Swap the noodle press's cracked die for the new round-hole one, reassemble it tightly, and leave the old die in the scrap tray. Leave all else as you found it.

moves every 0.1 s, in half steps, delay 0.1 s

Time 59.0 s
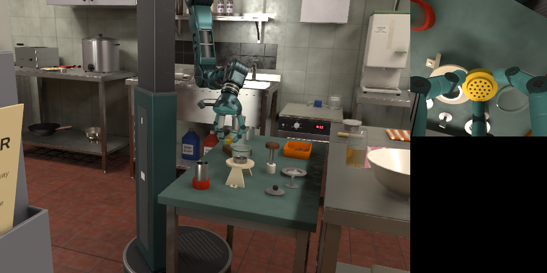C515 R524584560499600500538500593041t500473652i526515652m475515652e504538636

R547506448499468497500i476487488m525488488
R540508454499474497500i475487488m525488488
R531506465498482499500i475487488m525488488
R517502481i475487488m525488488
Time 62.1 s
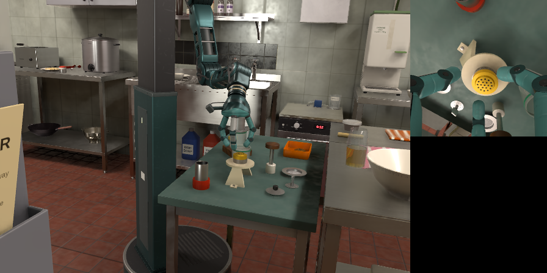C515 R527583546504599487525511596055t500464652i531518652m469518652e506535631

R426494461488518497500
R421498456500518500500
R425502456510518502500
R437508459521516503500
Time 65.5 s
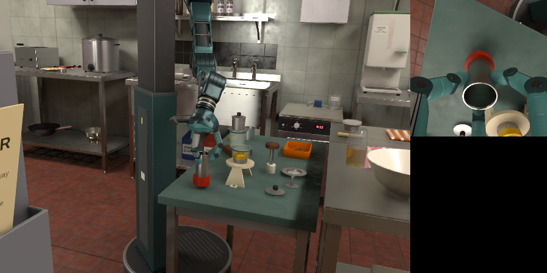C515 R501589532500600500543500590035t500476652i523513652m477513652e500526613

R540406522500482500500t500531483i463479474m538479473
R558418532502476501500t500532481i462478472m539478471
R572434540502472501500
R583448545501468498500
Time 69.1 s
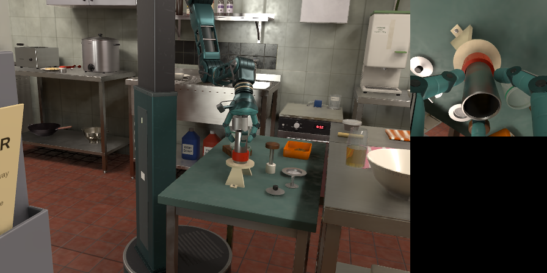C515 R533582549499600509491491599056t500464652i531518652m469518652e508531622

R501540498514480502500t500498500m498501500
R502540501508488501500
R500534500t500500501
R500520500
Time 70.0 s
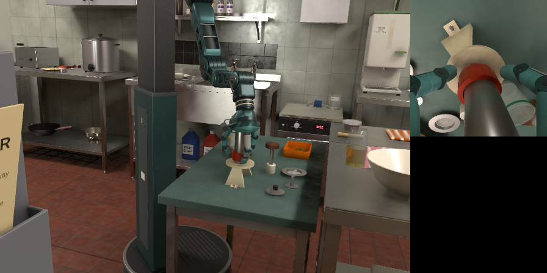C515 R533592549496599517480483596064t500460653i535520652m465520652e509528619

Ri496498500
R500500500t500504500i495497500m504498500
Rt500505499i494497499m505497499
Rt500513496i485491495m515491495
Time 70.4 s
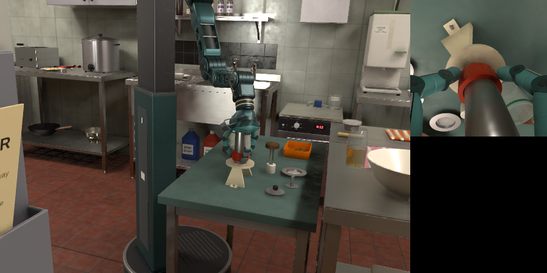C515 R533592549497599517481483597053t500465653i531518653m470518652e509528619

Rt500520493i476486490m523487490
R500502500t500516494i480489491m519489492
R500502500500508500500t500512496i485491494m514492495
R500502500500516500500t500509497i489493496m510494497
R498502499502530501500t500507498i491494497m508495498
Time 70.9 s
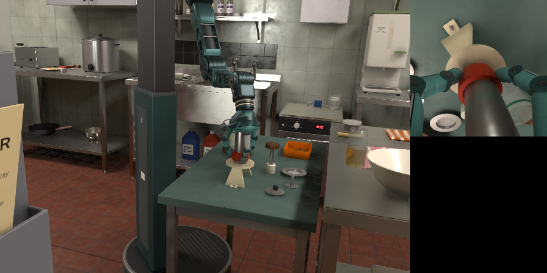C515 R533593549498599517483483597050t500467652i529517652m471517652e509528619

R497502501502544501500i491495497m507496498
R497502501500558500500t500507498
R499502502500572500500m508495497
R498502504502590501500
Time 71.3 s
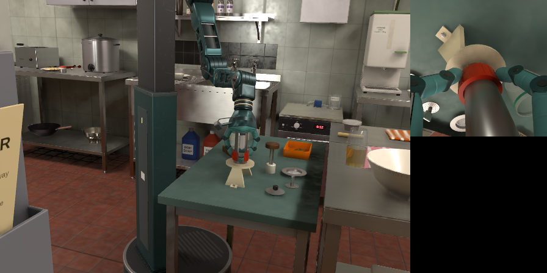C515 R533593549503598517512483598051t500467652i530517652m471517652e510528618

R498502504502604501500t500508498i489494497m509495497
R498502504502610501500t500510497i488493496m511494496
R498502504499612502500t500511497i487492496m512493496
R500502504499612502500
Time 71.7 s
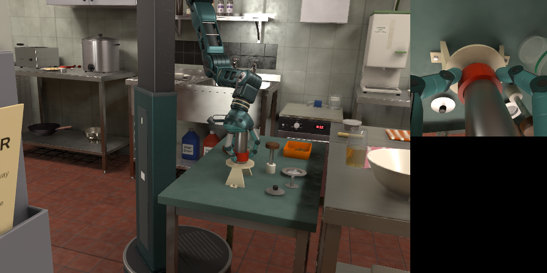C515 R533593550515598510580482557050t500467652i529517652m471517652e514524614

R500502504500612500500t500510497
R501502503503612499500i488493496
R501502503503612499500
R503502503500612500500t500509497i489493496m511494496
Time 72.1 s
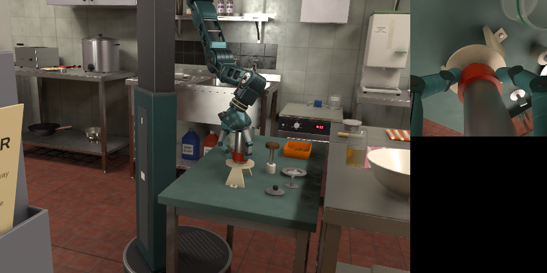C515 R533593550517598497598482490050t500467652i529517652m471517652e515520609

R504502502500612500500
R504502502501612498500
R502502501501612498500t500511497i487492495m512493496
R504502500501612498500t500512496i485491494m514492495
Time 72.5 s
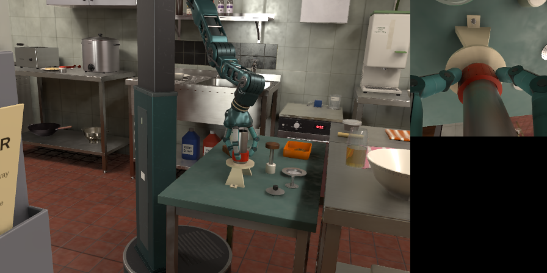C515 R533593550510598486559483421050t500467652i529517652m471517652e515514604

R504502500498612499500t500513496i484490494m515491494
R503502499498612499500
R503502499499612497500i484490494
R503502497499612497500i484490494
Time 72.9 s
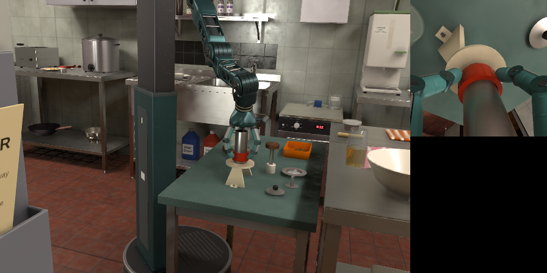C515 R533593550494598483473482405050t500467652i529517652m471517651e512516604

R502502496498612499500
R502502496498612499500
R502502496498612499500
R500502496498612499500
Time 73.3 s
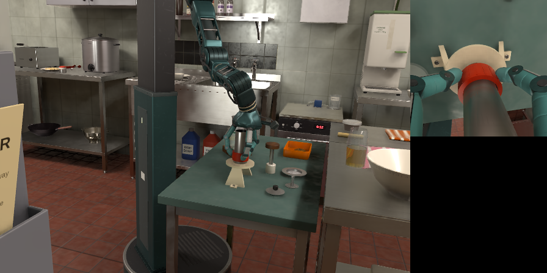C515 R534593550484598493413483454050t500467652i529517652m471517651e509521609

R499502497497614501500
R499502497497614501500
R497502497497612501500
R496502498497612501500
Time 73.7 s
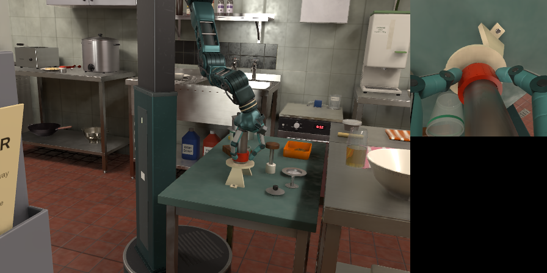C515 R534593550483598506404482524050t500467652i529517652m471516651e508525614

R496502498497608501500
R498502499497582501500
R498500499497552501500
R498500499499526502500
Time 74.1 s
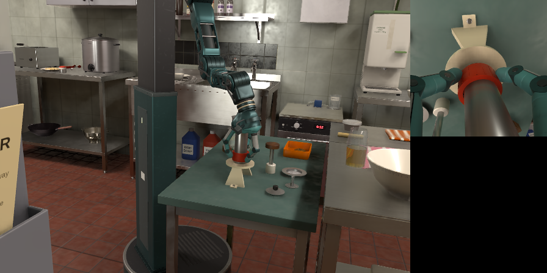C515 R533593550491598515445483581050t500467652i529517652m472516651e508528618

hold
hold
Rt500510498i488492496m511493497
R500500500500498500500t500503499i496497499m504498499
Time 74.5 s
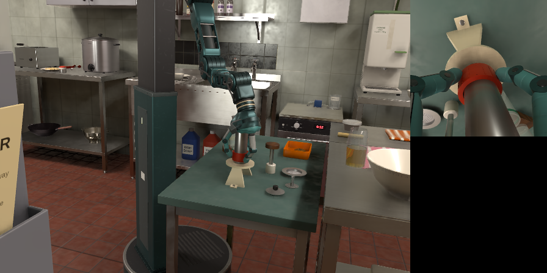C515 R533593549493598516454483587050t500467652i529517652m471516651e508528618

Rt500499500i501500500m499500500
R500502500500498500500t500499500
Rt500498500i501501500m499501500
R500500500500488500500t500498500i502501500m498501500
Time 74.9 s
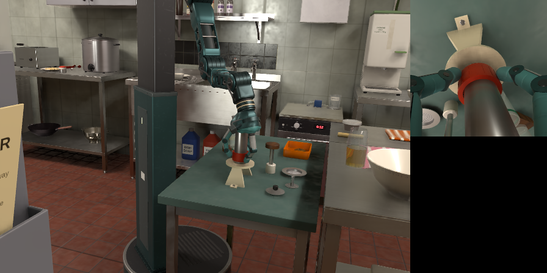C515 R533593549493599516453483587053t500465652i531518652m470517652e508528618

R499500502500450500500t500495500i504502500m495503500
R501500503500412500500t500495500i505503500
R502500501500392500500i503502500
R500500500500388500500
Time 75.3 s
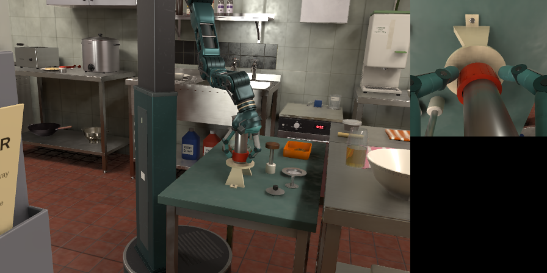C515 R533593550487598512427482566062t500461652i534520652m466519652e508528617

R500498500500386500500m499501500
R500498500500386500500
R499498502501386498500
R499500502501388498500
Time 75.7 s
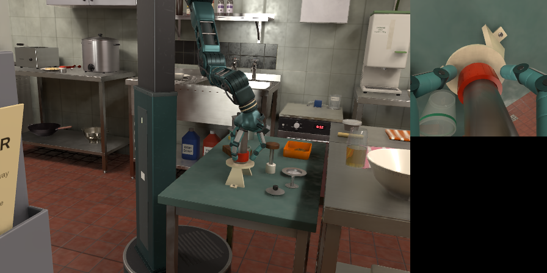C515 R533593550482598497404482481065t500459652i535520652m464521652e508522610

R499500502500388500500
R499500502500388500500
R497498501500388500500
R497498501500388500500
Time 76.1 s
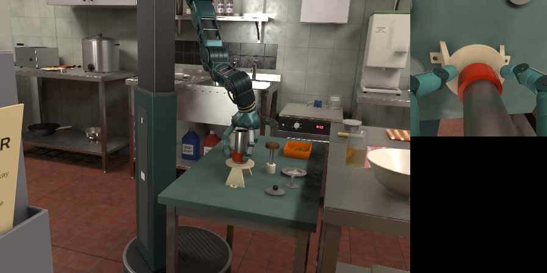C515 R533593550489598486440482422065t500459652i535520652m464521652e510518606

R500500500500386500500
R500500500500386500500
R498498499502388501500
R498498499502388501500
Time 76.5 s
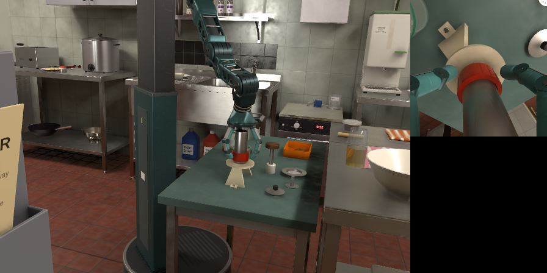C515 R533593550503598482518482403065t500459652i535520652m464521652e514514603

R499498497500386500500
R500502500500386500500
R500500500500388500500
R500500500500388500500
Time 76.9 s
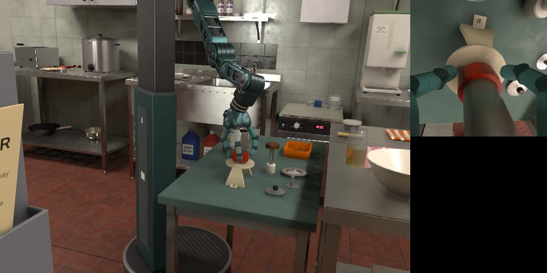C515 R533593550515598491583482448065t500459652i535520652m464521652e516516605

R501500498500388500500
R501500498499388502500
R500500500498388499500
R500500500498386499500
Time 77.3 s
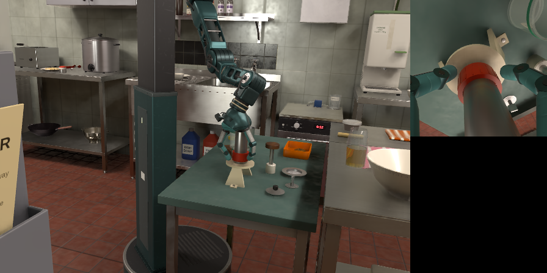C515 R533593549517598505595482526065t500459652i535520652m464521652e515521611

R500500500500386500500
R503500499500388500500
R503500499500388500500
R502500501500392500500t500502500i498499500m501499500
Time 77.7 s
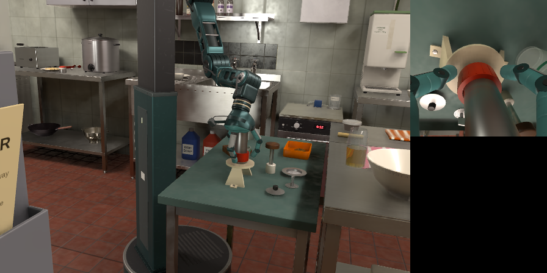C515 R533593550508598516544482588065t500459652i535520652m464521652e512526617

R500500500498416499500t500504500i496498500m503498500
R500500500498444499500m503498500
R500500500500472500500t500504500i496498500m503498500
Rt500504500i496498500m503498500
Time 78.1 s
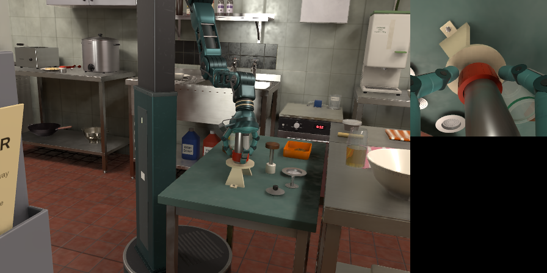C515 R534593550498598517485483597059t500462652i533519652m466519652e509528619

R497500501500506500500m503498501
R497500501500518500500t500499500i499500500m500500501
R497500501500554500500t500511496i485491494m514492495
R497500501500590500500t500523491i471483486m528484486
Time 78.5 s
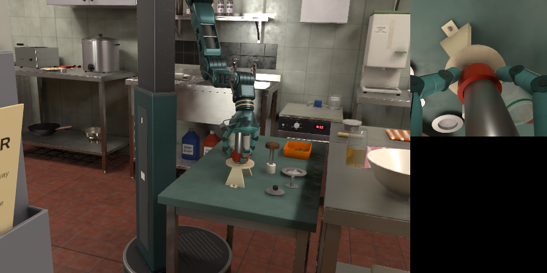C515 R533593549498598517486483598054t500465652i531518652m469518652e509528619

R497500501500610500500t500528488i467481481m533481482
R497498501500612500500t500526490i470482484m529483485
R499498502500612500500t500523491i472484486m527484487
R499498502500612500500t500521492i474485487m525486488
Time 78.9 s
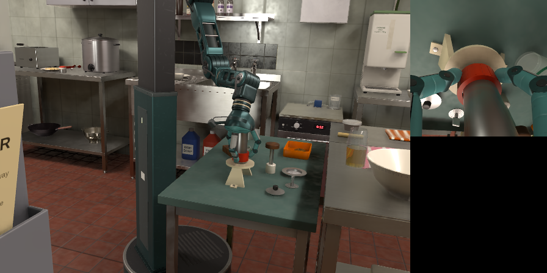C515 R533593550510598514555482582049t500467651i528516651m472516651e512526617

R499498502500614500500t500520493i476486489m523487490
R499498502500612500500t500519493i477486489m522487490
R501498503502612501500t500518494i477487490m521488491
R501498503501612498500i478487490
